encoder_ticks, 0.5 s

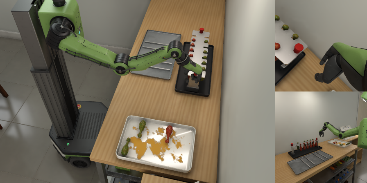R joints 61 6 60 -84 -5, 740 -229 173, 0 -10 -99, 100 -2 0, 17, tips 15 24 124, 15 69 126, 7 44 74, -10 40 66. Torso joints 699. Base. Camera 541 -1243 1200, -5 67 -74, 100 7 -1
2743,2115,2736,1087,1993,17,15,24,124,15,69,126,7,44,74,-10,40,66,699,0,0,2048

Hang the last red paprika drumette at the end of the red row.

2635,2250,2830,1098,1954,17,15,24,124,15,69,126,7,44,74,-10,40,66,699,0,0,2048
